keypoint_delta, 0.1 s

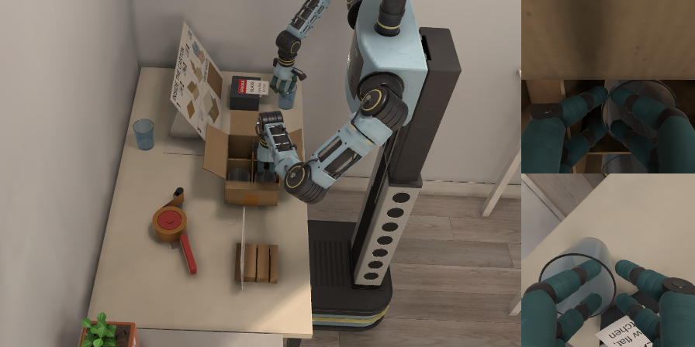R 170 1515 1680, 0 100 0, -65 0 -76, 12, tips 19 -14 131, 19 14 131, -19 15 131, -19 -14 131. L 102 1504 1275, -1 100 -1, -2 -1 -100, 1, tips 18 10 130, 19 -8 131, -19 -8 131, -19 10 131. Base. Camera 1609, 4 77 64, 100 -6 0

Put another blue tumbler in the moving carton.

R500500500495500494505500506t500503500i500495500m500496500r500505500 L500500500500499495500500505t500503500i500497499m500497499r500503500 B500500500
